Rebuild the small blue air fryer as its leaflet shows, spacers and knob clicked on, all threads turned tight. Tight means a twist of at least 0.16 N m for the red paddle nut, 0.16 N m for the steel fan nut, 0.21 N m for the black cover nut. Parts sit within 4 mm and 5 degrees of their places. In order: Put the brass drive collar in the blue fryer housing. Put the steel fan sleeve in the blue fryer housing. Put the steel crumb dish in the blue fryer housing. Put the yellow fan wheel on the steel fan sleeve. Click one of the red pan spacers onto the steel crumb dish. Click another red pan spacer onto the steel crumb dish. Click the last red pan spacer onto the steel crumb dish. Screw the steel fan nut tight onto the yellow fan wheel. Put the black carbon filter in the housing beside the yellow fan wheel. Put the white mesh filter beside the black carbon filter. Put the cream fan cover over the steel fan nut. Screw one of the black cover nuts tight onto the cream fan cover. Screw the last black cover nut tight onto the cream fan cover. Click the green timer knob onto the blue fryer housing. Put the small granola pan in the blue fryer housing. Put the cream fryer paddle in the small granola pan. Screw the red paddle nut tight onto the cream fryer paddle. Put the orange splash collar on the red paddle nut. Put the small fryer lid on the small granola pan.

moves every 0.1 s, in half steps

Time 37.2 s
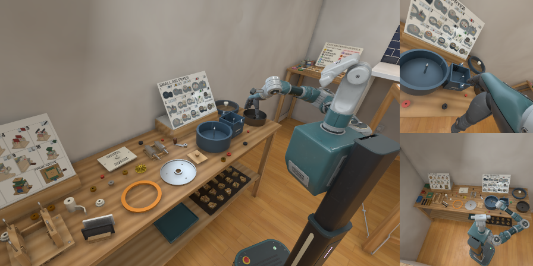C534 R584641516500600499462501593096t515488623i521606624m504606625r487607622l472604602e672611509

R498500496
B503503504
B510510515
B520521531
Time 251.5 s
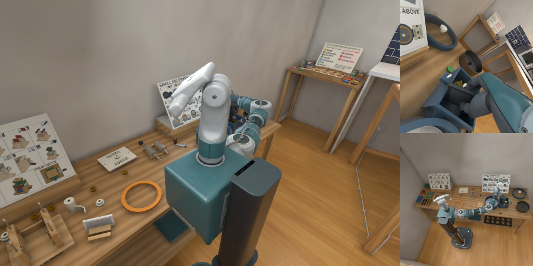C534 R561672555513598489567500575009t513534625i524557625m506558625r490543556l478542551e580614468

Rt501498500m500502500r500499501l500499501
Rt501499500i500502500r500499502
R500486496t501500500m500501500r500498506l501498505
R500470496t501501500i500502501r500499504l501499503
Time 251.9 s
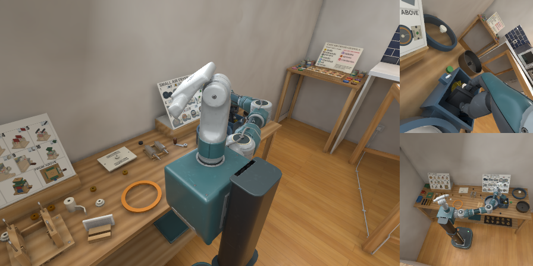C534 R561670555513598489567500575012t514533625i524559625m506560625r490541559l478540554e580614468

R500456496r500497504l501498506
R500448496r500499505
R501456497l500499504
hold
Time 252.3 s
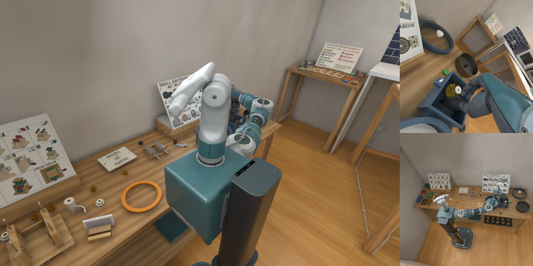C534 R562661555513598489567500574012t515533625i524560626m506560625r490540565l478539559e580612468

Rr500500502
Rr500500501
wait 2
R500496494
hold
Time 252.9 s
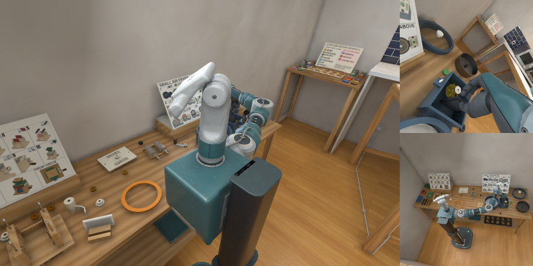C534 R562661555513598489567500575012t515533625i524560626m506560625r490540566l478539559e580612468

R498496494
hold
R498498496
hold
R500496496t500498500i500503500m500503500
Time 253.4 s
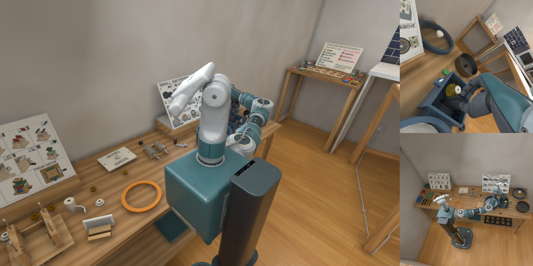C534 R561661554513598489567500575012t515533625i524560626m506560625r490540566l478539559e580612468

R500482496t500495500i500505500m500506500
R500466496
R500456496
R500458496
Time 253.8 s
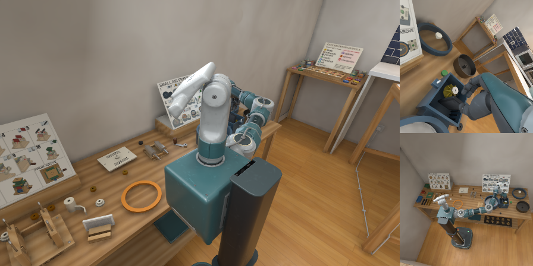C534 R561655554513598489567500574021t514529625i524565626m506565625r490540566l478539559e580611468

R499474498
R501490497
hold
R500498496
hold
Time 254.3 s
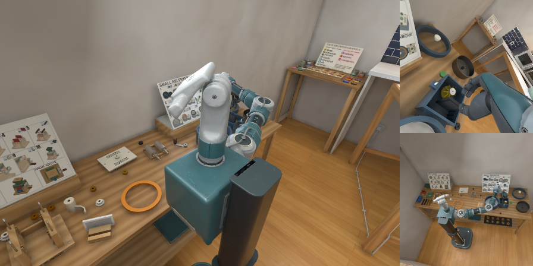C534 R561652554513598489567500575022t514529625i524565626m506566625r490540566l478539559e580611468

B500497500
B500492500
B500486500
B500481500
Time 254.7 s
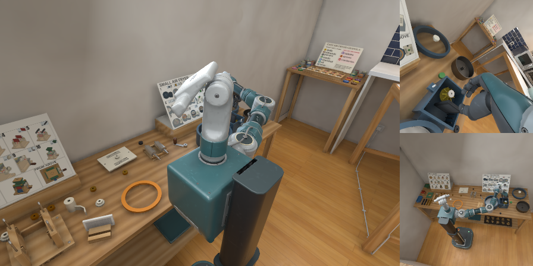C534 R564652557513598489567500575022t514529625i524565626m506566625r490540566l478539559e582611470

B499476500
B499472500
B499468500
B500464499
